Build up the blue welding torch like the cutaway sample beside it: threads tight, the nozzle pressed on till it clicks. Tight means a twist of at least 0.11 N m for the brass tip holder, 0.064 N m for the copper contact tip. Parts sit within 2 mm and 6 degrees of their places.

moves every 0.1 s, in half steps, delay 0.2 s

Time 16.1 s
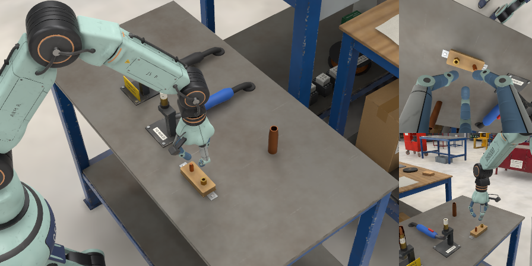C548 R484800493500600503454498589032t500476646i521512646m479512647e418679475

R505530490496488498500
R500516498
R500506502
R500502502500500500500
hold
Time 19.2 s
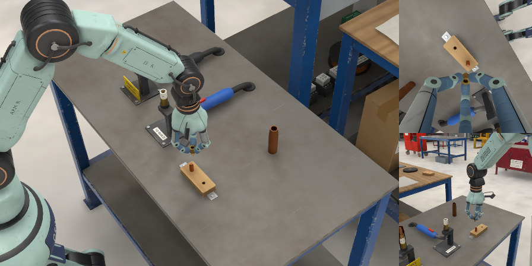C548 R479796504500600500417500556011t500486646i512507646m489506646e415678478

R461446581502464500500t500508496i489493494m510494494
R461448579502464502500t500509496m511494494
R461446579500464502500t500510495i487492493m512493493
R461450575500464500500t500512494i486491491m514492491
R466458569502466500500t500510495i487492493m512493493
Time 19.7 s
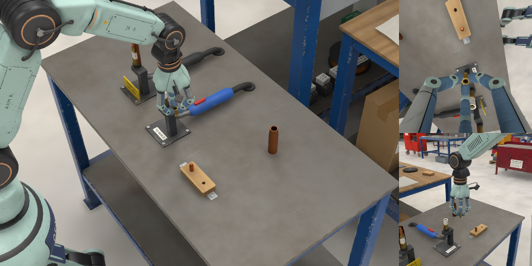C548 R468780526500600500403500524011t500486646i512507646m489506646e406673483

R473470558502470502500t500512494i486491491m514492491
R485494533500480502500t500510495i487492493m512493493
R493512513500482500500t500508496i490493494m510494494
R498514504502466500500
R500506500500448500500
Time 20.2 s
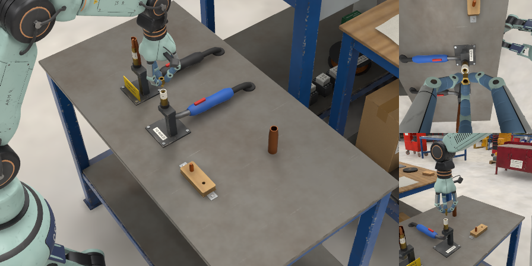C548 R460772542500600499400500495011t500486646i512507646m489506646e403673487

R500500498500440500500t500510495i489493494
R500500498500442500500t500511495i487493493m512493493
R500500498500464500500t500512494i485492492m513492492
Rt500513494i485491491m514491491
Rt500509496i490493494m509494495
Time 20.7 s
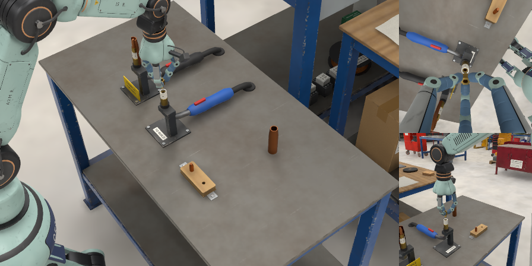C548 R460773543500600500412500452011t500486646i512507646m489506646e403673487

hold
R500502500
R502508502m510494494
R502514502
R502514502
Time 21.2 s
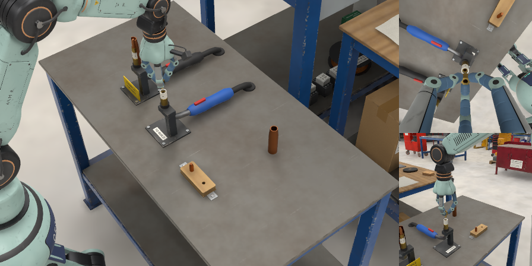C548 R460773543500600500415500447011t500486646i512507646m489506646e403673487

R500512500
R500512500
R500512500
R500512500
R500510500
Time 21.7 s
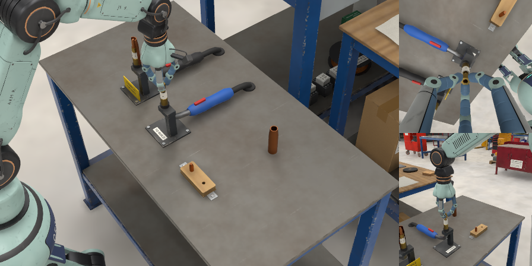C548 R460777543500600500415500447011t500486646i512507646m489506646e404674488

R500506500
Rt500509495i489492494m511494494
Rt500511495i488492493m512493493
Rt500512494i486491492m514492492
R500502500500506500500i485490491m514491491
R500502500500544500500
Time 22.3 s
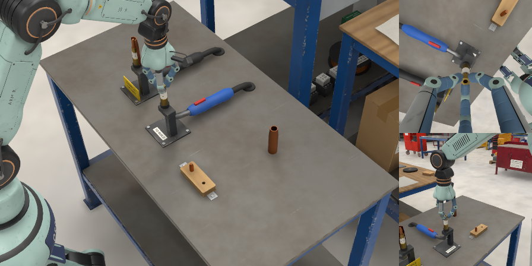C548 R460779543500600500415500447011t500487646i512507646m489506646e405675489

R500502500500586500500
R500502500500608500500
R500502500500612502500
R502502500502610502500
R502502500502610500500
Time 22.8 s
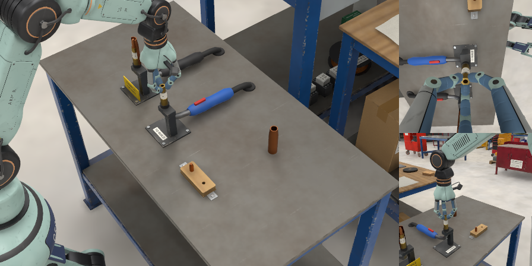C548 R460779543500600500400500509011t500486646i512507646m489506646e405675489

R500500500500608500500
R500500500500608502500
R500502500500608502500
R500500500500608500500
R500500500502608500500
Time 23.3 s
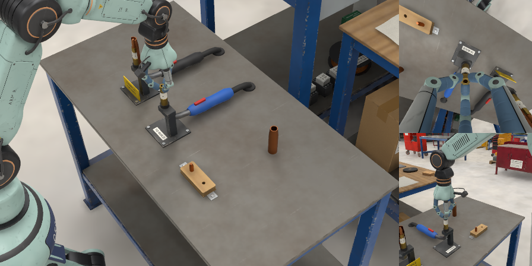C548 R460779543500600500457500590011t500486646i512507646m489506646e405675489

R500500500502608500500
R502500500500610502500
R502502500500610502500
R500500500502610500500
R500500500502610500500
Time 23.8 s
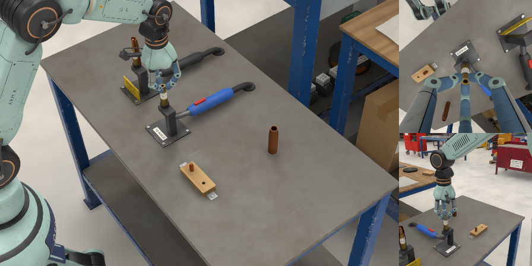C548 R460779543500600500546500589011t500486646i512507646m489506646e405675489

R500502500500610500500
R500500500500608500500
R500500500502608500500
R500502500502610500500
R500500500500608502500
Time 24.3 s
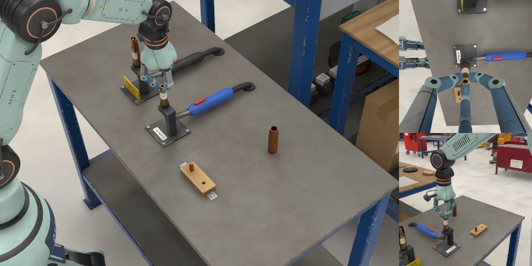C548 R460779543500600500600500494011t500486646i512507646m489506646e405675489

R500500500500608502500
R500502500500610500500t501513493i485492491m513492492
R500500500500610500500
R500500500500610500500
R500502500500610500500
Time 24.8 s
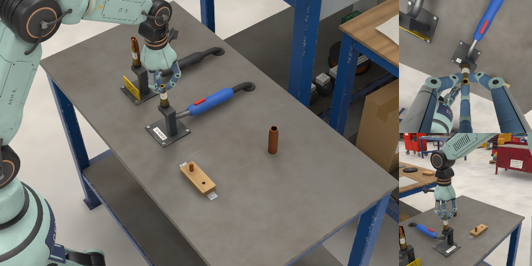C548 R460779543500600500547500412011t500486646i512507646m489506646e405675489

R500500500500608500500
R500500500500600500500t500510495i489493494m511493494
R500500500500564500500t500503498i496497498m504498498
R500500500500526500500t500499500i501500500m499500500
Rt500497500i503502500m497502500
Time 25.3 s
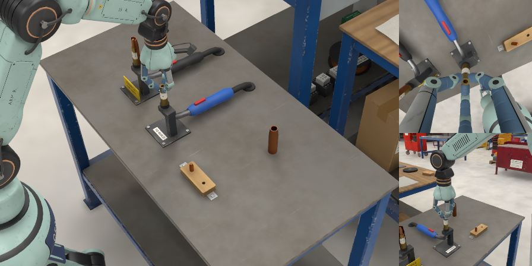C548 R460779543500600500458500409011t500487646i512507646m489506646e405675489

R500500500t500495500i504503500m496502500
R500500500500500500500t500494500i505503500m494504500
Rt500496500m496503500
R500500500500492500500
R500500498500456500500
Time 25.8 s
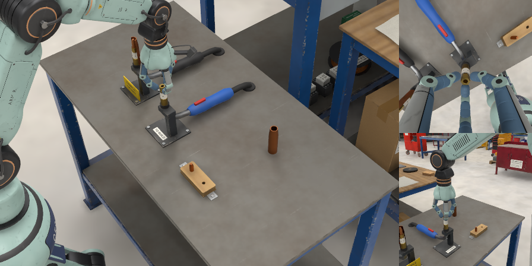C548 R460779543500600500448500415023t500480646i517510646m483509646e405675489

R500498498500416500500
R500498500500398500500
R500500500500394500500
R502502500500394498500
R502500500500394498500
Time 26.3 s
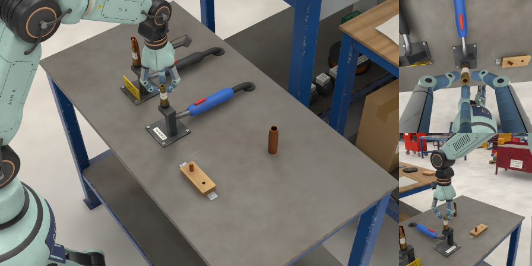C548 R460779543500600500499500400026t500479646i518511646m482510646e405675489

R500500500500394500500
R500500500500392500500
R502500500498394500500
R502500500498394500500
R500500500500394500500
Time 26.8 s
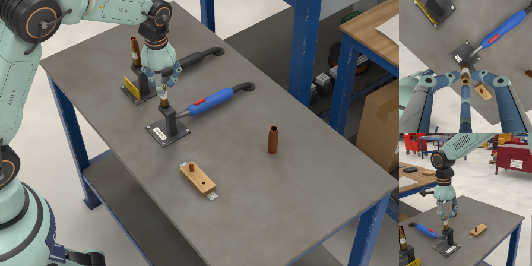C548 R460779543500600500589500455026t500479646i518511646m482510646e405675488

R500500500500392500500
R500500502500392498500
R500500502500392498500
R500500500500394500500
R500500500498394500500
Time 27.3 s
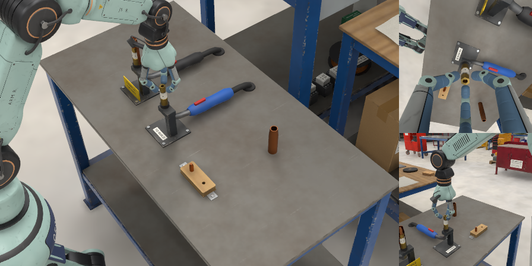C548 R460779543500600500590500543026t500479646i518511646m482510646e405675489

R500500502498392500500
R500500502500394500500
R500500500500394500500
R498500500500394498500
R498500500500394498500
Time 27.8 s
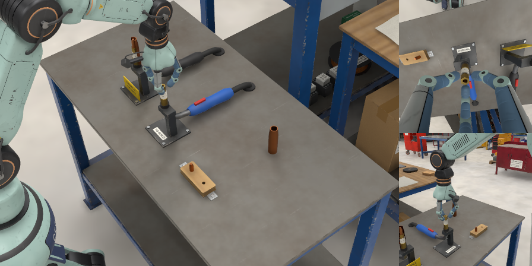C548 R460779543500600500511500599026t500479646i518511646m482510646e405675489

R500500500498394500500
R500500500498394500500
R500500500500394498500t500504500i496498500m504498500
R498500500500394498500
R498500500500400500500i496498500
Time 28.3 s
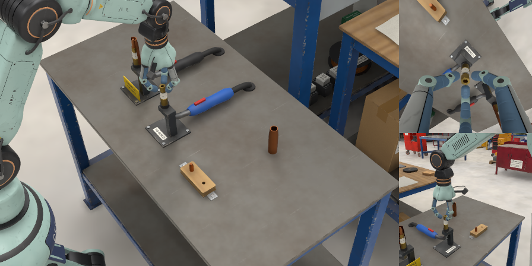C548 R460779543500600500416500554026t500479646i518511646m482510646e405675489

R500500500500440500500t500504500i496497500m504498500
Ri496497500m504498500
R500500498500500500500t500504500i496497500m504498500
R500500500500510500500t500499500i501500500m504497500
R500500500500548500500t500502499i496497498m503498498
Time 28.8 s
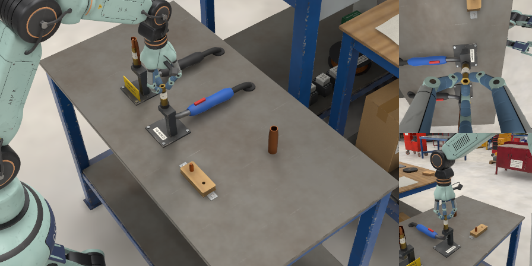C548 R460779543500600500400500500014t500485646i513508647m488507647e405675489

R500500500500586500500t500508496i489494494m509494494
R500500500500602502500t500512494i484492491m513491491
R502500500500604502500t500513494i483491490m515490491
R502500500500606500500m515491491
R500500500500606500500
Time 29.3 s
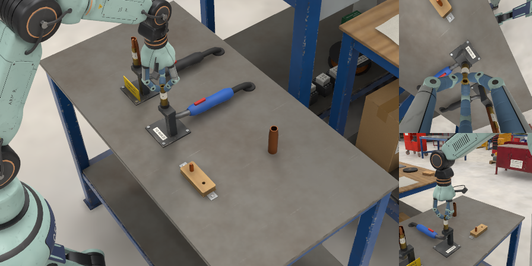C548 R460779543500600500420500560011t500486646i512506646m489507646e405675489

R500500500502604500500
R502500500502606500500
R502500500500608502500
R502500500500606502500
R500500500500606500500
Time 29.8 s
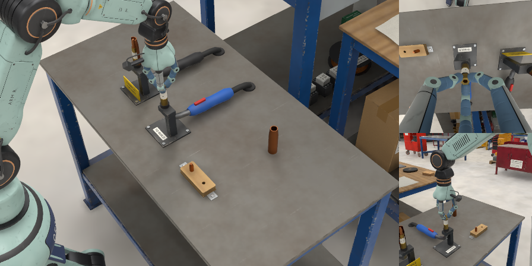C548 R460779543500600500507500600011t500486646i512506646m489507646e405675489

R500500498502606500500
R500500498502606500500
R500500498500606500500
R500500500500604502500
R500500500500606502500
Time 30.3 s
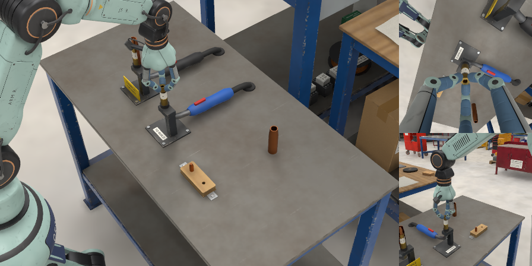C548 R460779543500600500589500546011t500486646i512506646m489507646e405675489

R500500498500606500500
R500500500502604500500i484492491m514490491
R500500500502606500500
R500500500500606500500
R498500500500606500500
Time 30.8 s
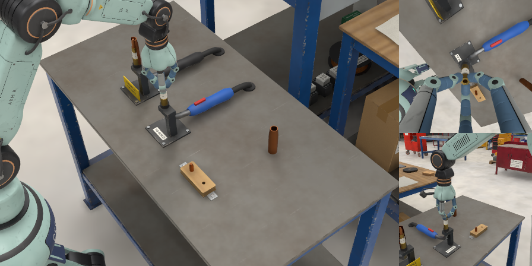C548 R460779543500600500587500450011t500486646i511506646m489506646e405675489

R498500500500604500500
R498500500500606500500
R500500500500608500500
R500500500502606500500
R500500500502598500500t500509495i488494493m511493493
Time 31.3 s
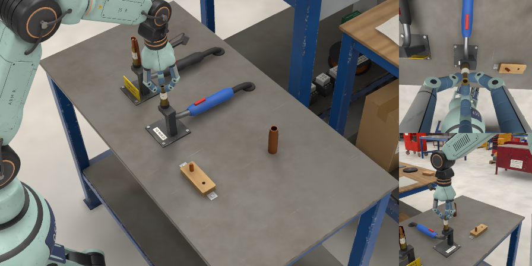C548 R460779543500600500504500400011t500486646i511507646m489506646e405675489

R500500500500564502500t500503499i496498498m504497498
R500500500500524502500t500499500i501501500m499500500
Rt500497500i503502500m497501500
Rt500495500i504502500m496502500
Rt500494500i506503500m494503500
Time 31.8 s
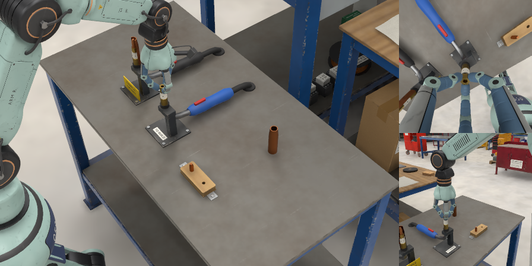C548 R460779543500600500448500415014t500484647i513507647m488507646e405675489

Rt500496500i504502500
R500500500500492500500t500499500m497502500
R500500500500454498500
R500500500500414498500
R500500500498396500500
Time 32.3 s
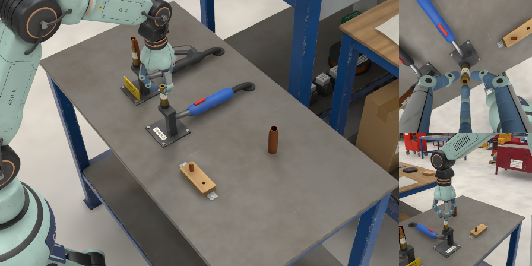C548 R460779543500600500450500414026t500479646i518510646m482510646e405675489

R500500500498394500500
R502500500500394500500
R502498500500392500500
R500500500500392498500
R500500500500394498500
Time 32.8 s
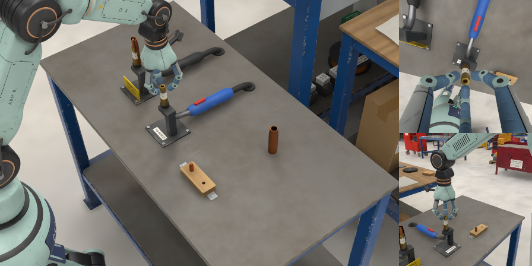C548 R460779543500600500539500408026t500479646i518510646m482510646e405675489

R500500500500392500500
R502500500500394500500
R502500500498394500500
R500500502498394500500
R500500502500392500500
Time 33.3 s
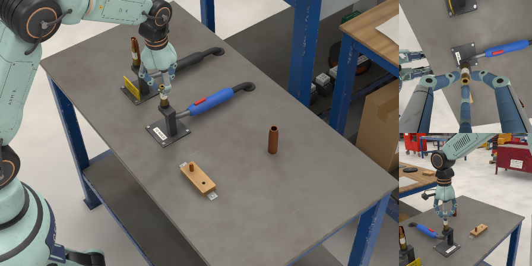C548 R460779543500600500599500486026t500479646i518510646m482510646e405675489

R500500500500390500500
R500500500500394498500
R500500502500392498500
R500500502498390500500
R500500500498394500500
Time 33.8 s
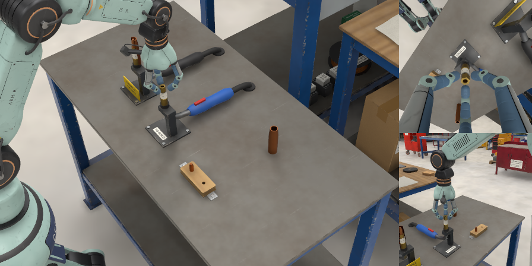C548 R460779543500600500556500583026t500479646i518510646m482510646e405675489

R500500500500394500500
R498500500500392500500
R498500500500392498500
R500500500500392498500
R500500500498394500500
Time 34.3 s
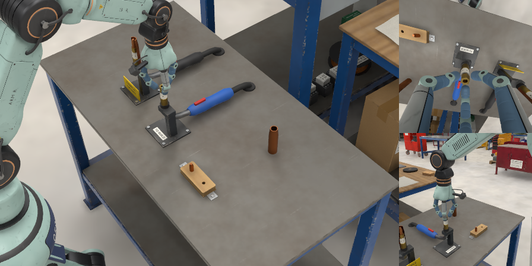C548 R460779543500600500467500595026t500479646i518510646m482510646e405675489

R498500500498394500500t500505500i496498500m504498500
R498500500500392500500
R500500500500400498500t500505500i496498500m504498500
R500500500500440498500t500505500i496498500m504498500
R500500500500480500500t500505500i496498500m504498500
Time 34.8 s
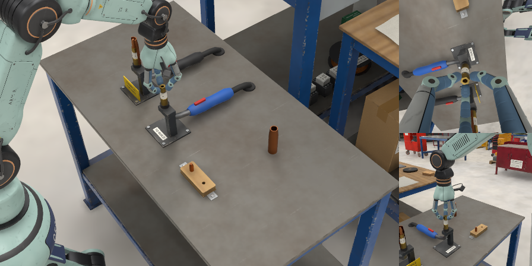C548 R460779543500600500401500512019t500483647i515509647m485509646e405675489

Rt500499500i495497500m504498500
R500500500500510500500t500499499i500500499m504497500
R498500500500548500500t500505498i496497497m503498498
R500502500500586500500t500511496i489494494m509494494
R502502500500604502500t500515494i484491491m514492491
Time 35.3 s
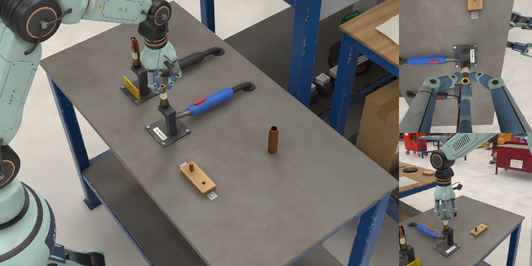C548 R460779543500600500400500502014t500484647i513507647m488507647e405675489

R500500500502608502500t500515493i483491490m515491490
R500500500500608500500
R500500502500606500500
R500500502500606500500
R500500500502606500500
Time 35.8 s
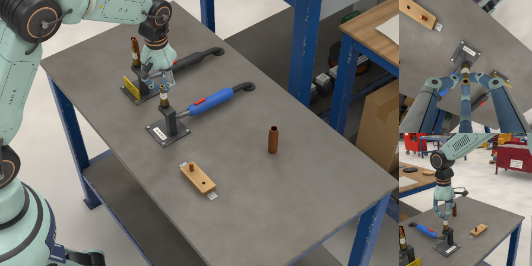C548 R460779543500600500447500585011t500487647i512507646m489507646e405675489

R500500500502608502500
R500500500502608502500
R502500500500608500500
R500500500500606500500
R500500500502606500500
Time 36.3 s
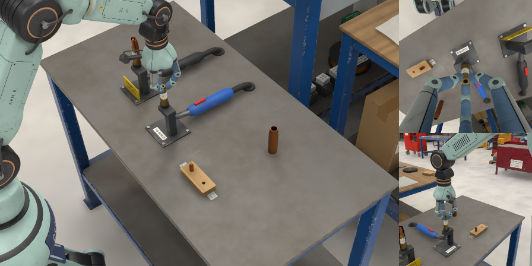C548 R460779543500600500544500590011t500487647i512507646m489507646e405675489

R502500500502608500500
R502500500500608500500
R500500500500608502500
R500500500502606500500
R500500500502608500500
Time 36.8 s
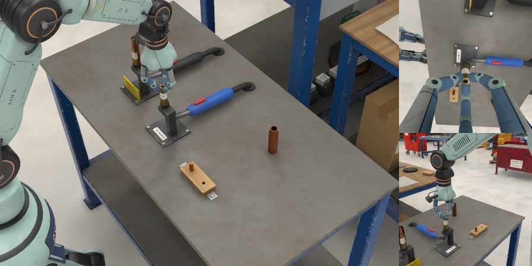C548 R460779543500600500599500510011t500487647i512507646m489507646e405675489

R500500500500608500500
R500500500500606500500
R500500500500604500500
R500500498500608500500
R500500498500608500500
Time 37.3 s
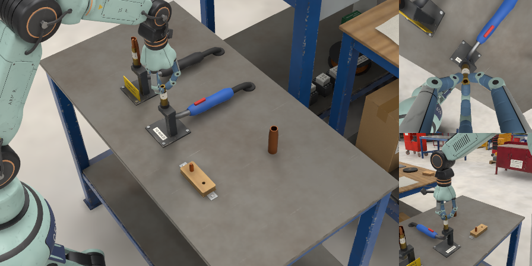C548 R460779543500600500561500421011t500487647i512507646m489507646e405675489

R500500500502606500500t500515492i483492490m514491491
R500500500502606500500
R500500500500600502500t500511495i487494494m511493494
R498500500500564502500t500504498i496497498m504498498
R498500498500524500500t500499500i501500500m499501500
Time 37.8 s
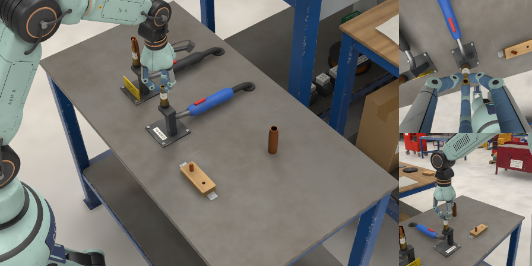C548 R460779543500600500465500406011t500487647i511508646m489507646e405675489

Rt500497500i503501500m497501500
R500500500t500495500i504503500m496502500
R500500500t500494500i506504500m494503500
Rt500495500i504502500m496502500
hold
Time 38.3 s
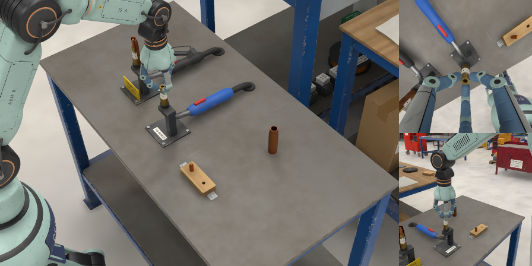C548 R460779543500600500447500415019t500482647i515509647m486509646e405675489

R500500500500492500500t500500499
R500500500500456500500
R500500500500414500500m499500500
R502500500500396500500
R502500500500392498500
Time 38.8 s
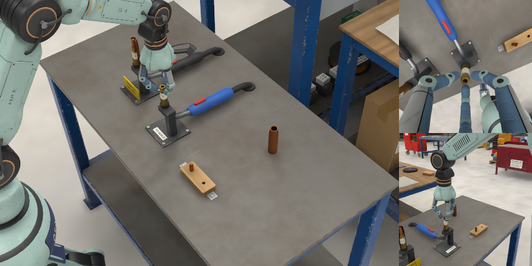C548 R460779543500600500468500405025t500479646i518511647m483510646e405675489

R500500498500394498500
R500500498498392500500
R502500500498390500500
R502500502500392500500
R500500500500394500500
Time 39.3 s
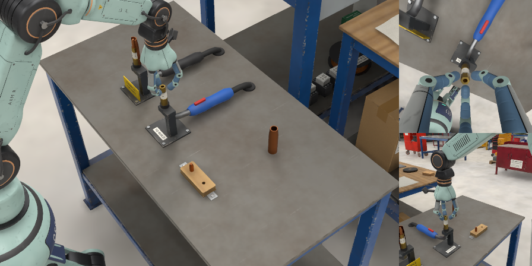C548 R460779542500600500557500418026t500479646i518511647m482510646e405675489

R500500500500392500500
R500500502500392500500
R502500502500392498500
R500500500500392498500
R500500500500394500500
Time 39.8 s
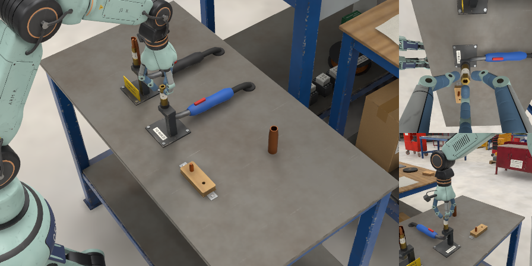C548 R460779543500600500599500517026t500479646i518510647m482510646e405675489

R500500502498392500500
R500500502498392500500
R500500500500394500500
R500500500500394500500
R500500500500392498500
